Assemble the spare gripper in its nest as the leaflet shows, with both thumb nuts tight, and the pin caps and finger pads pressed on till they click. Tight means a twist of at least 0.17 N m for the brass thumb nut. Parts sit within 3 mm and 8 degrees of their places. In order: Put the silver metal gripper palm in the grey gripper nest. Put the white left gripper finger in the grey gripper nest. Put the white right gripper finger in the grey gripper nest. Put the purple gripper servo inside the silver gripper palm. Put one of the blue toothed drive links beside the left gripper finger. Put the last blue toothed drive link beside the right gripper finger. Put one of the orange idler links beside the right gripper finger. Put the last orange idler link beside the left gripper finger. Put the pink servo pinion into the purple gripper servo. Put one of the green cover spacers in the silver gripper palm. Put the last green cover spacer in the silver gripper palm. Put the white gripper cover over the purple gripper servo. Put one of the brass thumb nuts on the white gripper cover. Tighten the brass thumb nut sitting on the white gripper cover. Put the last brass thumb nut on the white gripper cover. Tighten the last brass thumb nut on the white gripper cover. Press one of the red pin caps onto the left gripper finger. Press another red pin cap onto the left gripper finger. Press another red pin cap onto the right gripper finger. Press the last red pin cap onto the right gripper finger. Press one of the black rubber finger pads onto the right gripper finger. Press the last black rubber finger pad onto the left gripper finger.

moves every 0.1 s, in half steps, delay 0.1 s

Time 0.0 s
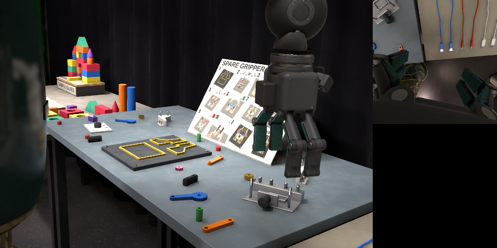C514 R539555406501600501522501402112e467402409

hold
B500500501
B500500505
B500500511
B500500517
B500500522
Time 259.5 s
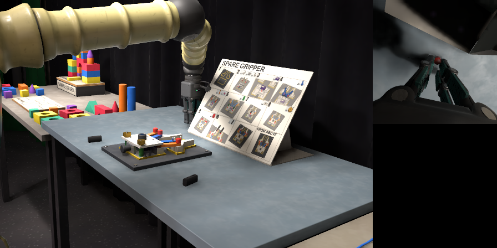C514 R507595638500600500426500433015e497501523

R481406458498494502500e515434450
R465430423500490500500e531436420
R456462396500486500500e536446401
R452486384500484502500e537460397
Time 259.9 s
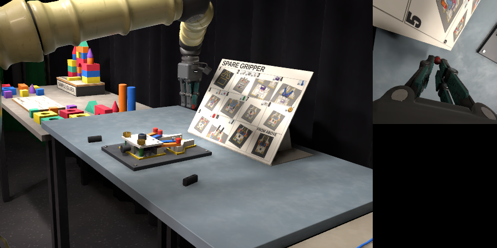C514 R503575629501600500429500430015e500488513

R452500382497484504500e533472396
R457500378497484504500e529478396
R464500374498484502500e525482395
R472500373498482502500e522484390
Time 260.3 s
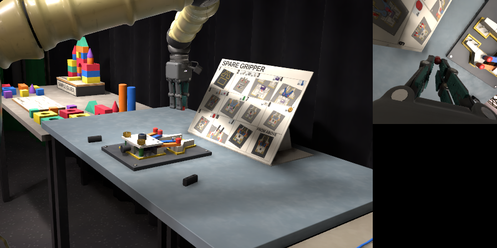C514 R493573604501600500438501422015e507480490

R478498374498482502500e519490386
R484502373498484502500e515498383
R490504378498486502500e511502386
R492508389498486502500e507508396
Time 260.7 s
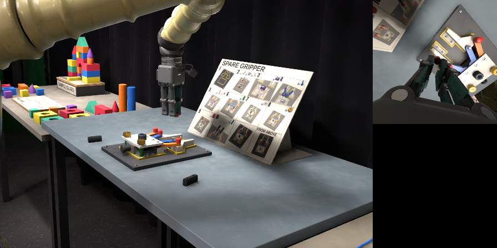C514 R489573576501600500448501414015e512477464

R493520413498488502500e504514421
R494534442498492502500e505520452
R497534471
R500524490
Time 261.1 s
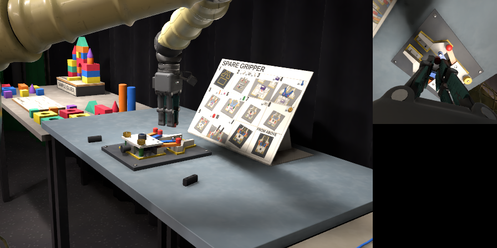C514 R487577557500600500456500410015e513480447

R498512500
R498504502
hold
R500500500
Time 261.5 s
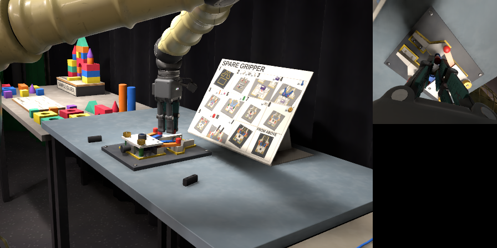C514 R487581556500600499456499410015e513481447

hold
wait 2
R500502500
R498504498500500498500
R498506498
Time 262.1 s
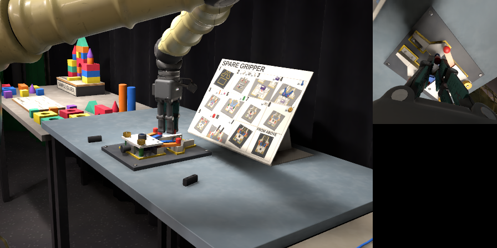C514 R488581556500600500456500410015e513482446

R498508500
R500510500
R500510500
R500510500
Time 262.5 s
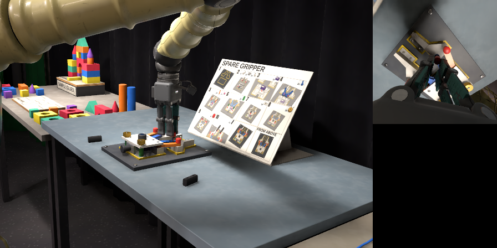C514 R487583555501600500456500410015e513482447

R500510500
R500510500
R498510500e504512503
R498512500
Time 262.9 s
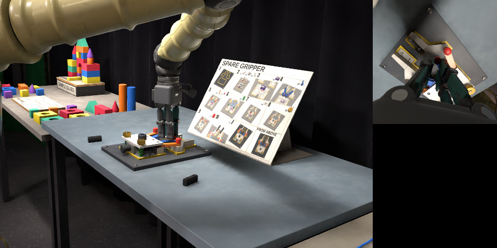C514 R487586555501600500456500410015e514483447

R500512500
R500510500
R500510500
hold
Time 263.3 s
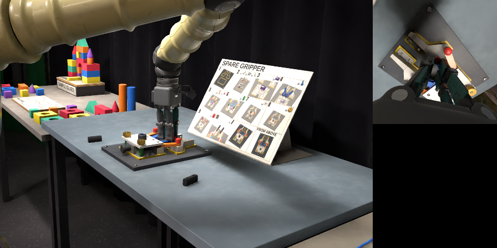C514 R487586555501600500456500410015e514484448

hold
R500506500
R500504500500500500510
R500502500500500500503
R500500500
R500484500
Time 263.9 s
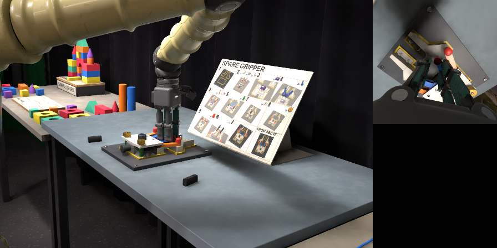C514 R487587555501600499456500410020e514484448

R498468498
R500446490500502502500e493484470
R505434474501504504511
R515444442505508507500
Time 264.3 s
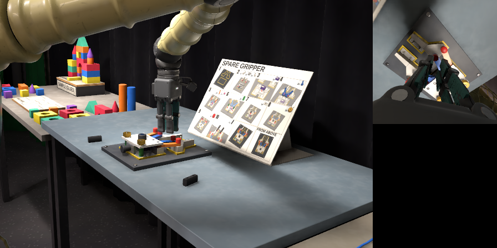C514 R488578554500600500455500411018e513481445

R523464409506512511520e485520371
R524484392508514514500e479540350
R526496389508514514529e469548348
R526500389508514512500e459558348
